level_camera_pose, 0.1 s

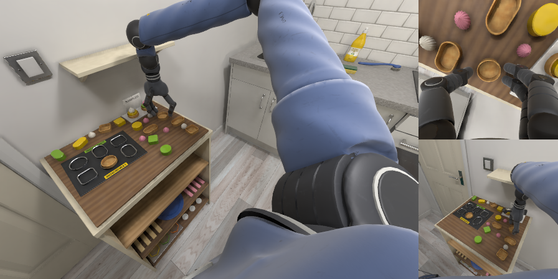R -242 516 707, 1 100 1, -98 1 20, 62, tips 0 -43 177, 15 42 178, -15 42 178. Base. Camera 564, 0 71 70, 100 0 0
R439629427501600501402501520062t500500500i500500500m500500500 B500500500

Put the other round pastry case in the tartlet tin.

R439631427501600501402500520053t500505500i500495500m500495500
